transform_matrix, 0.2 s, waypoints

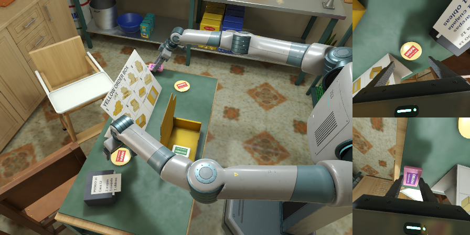R 900 -463 60, 50 6 -86, -12 99 0, 54. L 878 147 96, 30 -17 -94, 50 87 0, 118. Base. Camera 524 606 1004, 13 -60 -79, -97 -24 2
right matrix: -0.858 -0.123 0.499 0.900 -0.106 0.992 0.062 -0.463 -0.503 0.000 -0.864 0.060; gripper: 0.054
left matrix: -0.815 0.498 0.295 0.878 0.468 0.867 -0.169 0.147 -0.340 0.001 -0.940 0.096; gripper: 0.118
base: 0.000 0.000 0.000

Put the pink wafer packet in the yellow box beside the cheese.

right matrix: -0.865 -0.128 0.486 0.894 -0.110 0.992 0.065 -0.456 -0.490 0.003 -0.871 0.082; gripper: 0.052
left matrix: -0.815 0.498 0.295 0.878 0.469 0.867 -0.169 0.147 -0.340 0.001 -0.940 0.096
